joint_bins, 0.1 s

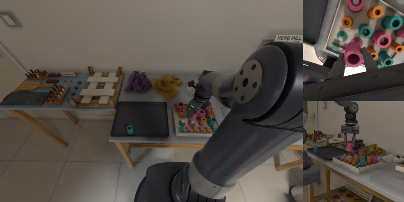R joints 12 15 108 0 56 -54, 385 -69 932, 0 0 -100, 66 -75 0, 39. Torso joints 451. Base. Head 0 50. Camera 17 153 1472, 64 0 -77, 0 -100 0

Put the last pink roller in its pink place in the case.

131 129 128 129 127 125 78 128 128 128 128 128 128
